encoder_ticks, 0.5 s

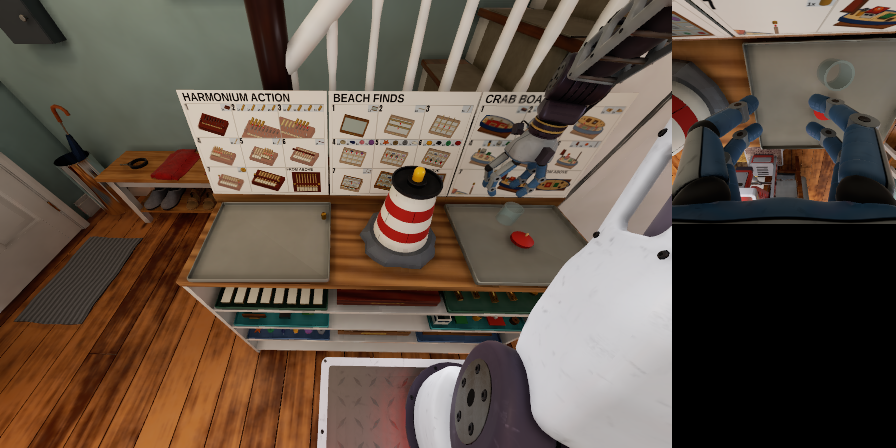R joints 27 28 101 0 52 63, 771 -248 159, -2 1 -100, 0 -100 -1, 55, tips 19 -36 147, 18 36 147, -18 35 147, -18 -35 146. Torso joints 404. Base. Camera 292 191 552, 66 1 -76, 2 -100 0
2357,2368,3202,2052,2635,2763,55,19,-36,147,18,36,147,-18,35,147,-18,-35,146,404,0,0,2048

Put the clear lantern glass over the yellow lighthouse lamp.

2434,2514,3073,2049,2610,2688,55,19,-36,147,18,35,147,-18,35,147,-18,-36,146,404,0,0,2048
